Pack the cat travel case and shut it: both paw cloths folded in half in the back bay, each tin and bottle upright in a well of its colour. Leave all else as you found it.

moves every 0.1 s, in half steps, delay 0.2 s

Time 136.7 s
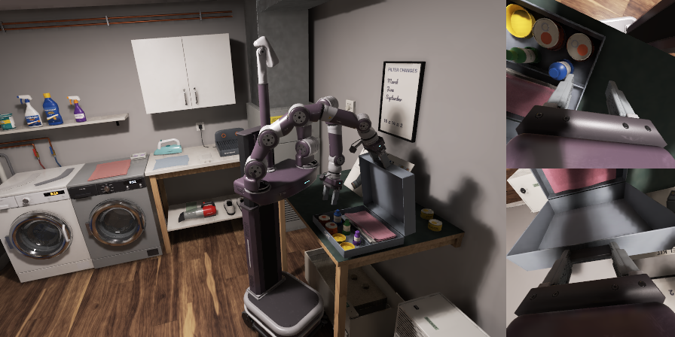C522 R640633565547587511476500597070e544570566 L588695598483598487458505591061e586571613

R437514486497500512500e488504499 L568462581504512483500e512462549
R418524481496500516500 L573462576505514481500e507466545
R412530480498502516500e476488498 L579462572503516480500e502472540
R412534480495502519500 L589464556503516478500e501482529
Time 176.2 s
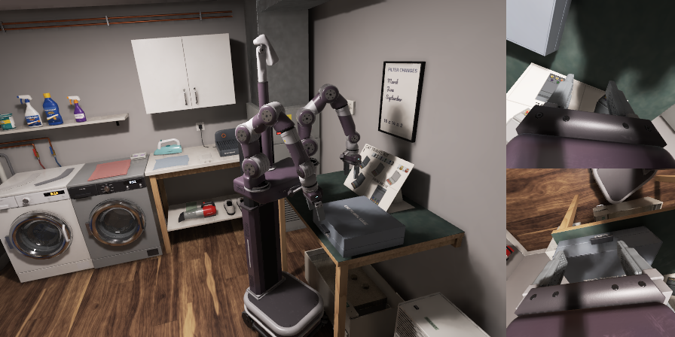C522 R560678538522597505477500597094e515564556 L626678633500600500452500588061e592559633

hold
hold
hold
hold
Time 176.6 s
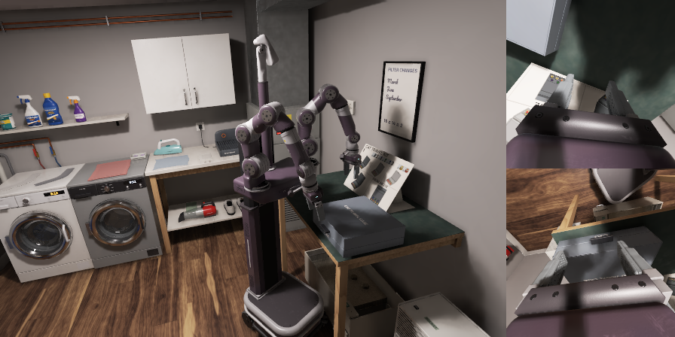C522 R560678538522597505477500597094e515564556 L626678633500600500452500588061e592559633

done
